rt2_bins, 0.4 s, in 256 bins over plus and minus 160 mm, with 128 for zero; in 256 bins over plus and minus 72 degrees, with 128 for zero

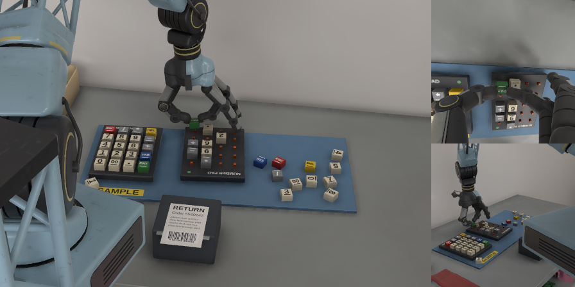R 750 71 59, 4 -10 -99, 39 -92 10, 15, tips 0 -22 159, 30 97 175, 0 16 160, -30 97 175. Camera -520 -524 998, 75 32 -58, 41 -91 3

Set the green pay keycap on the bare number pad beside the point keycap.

0 126 128 122 128 128 132 255 128 128 128 128 127 129 128 128 128 128 127 128
